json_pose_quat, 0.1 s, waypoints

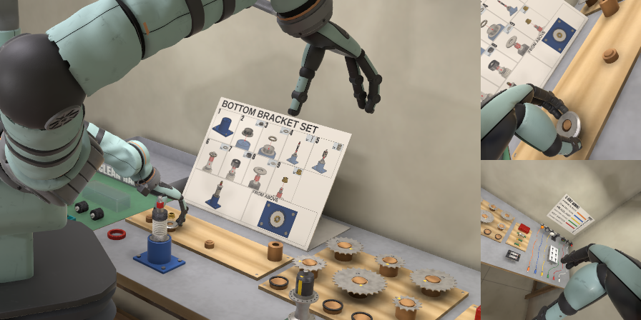R 331 -430 588, 0 0 -100, 100 0 0, 81, tips 13 -10 103, 18 89 104, 3 90 105. L 440 444 28, 1 -2 -100, -99 -10 -1, 38, tips 13 -13 104, 20 -63 106, 6 -64 105. Base. Camera -165 -1240 858, 40 85 -35, 91 -41 5
{"right": {"position": [0.331, -0.430, 0.588], "rotation": [0.000, -0.707, -0.707, 0.000], "gripper": 0.081, "thumb": [0.013, -0.010, 0.103], "index": [0.018, 0.089, 0.104], "middle": [0.003, 0.090, 0.105]}, "left": {"position": [0.440, 0.444, 0.028], "rotation": [0.003, 0.742, -0.671, 0.012], "gripper": 0.038, "thumb": [0.013, -0.013, 0.104], "index": [0.020, -0.063, 0.106], "middle": [0.006, -0.064, 0.105]}, "base": [0.000, 0.000, 0.000]}

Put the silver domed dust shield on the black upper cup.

{"right": {"rotation": [0.001, -0.707, -0.707, 0.000]}, "left": {"position": [0.440, 0.444, 0.037], "rotation": [0.004, 0.740, -0.673, 0.012], "gripper": 0.023, "thumb": [0.013, -0.020, 0.104], "index": [0.020, -0.058, 0.105], "middle": [0.006, -0.063, 0.104]}}
